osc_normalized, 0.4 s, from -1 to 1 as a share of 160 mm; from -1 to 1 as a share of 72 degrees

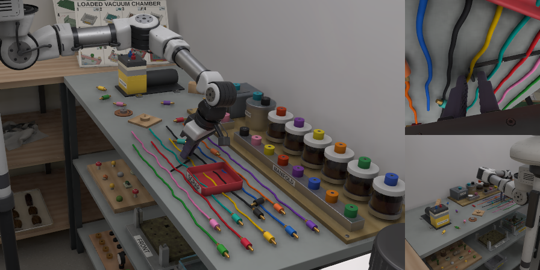R 585 -341 19, -15 42 -89, -94 -34 0, 16. Base. Camera -174 -1436 680, 54 73 -41, 82 -58 5

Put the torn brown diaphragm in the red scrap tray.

[0.011, -0.020, 0.183, -0.170, -0.057, -0.001, 0.71, 0.000, 0.000, 0.000]
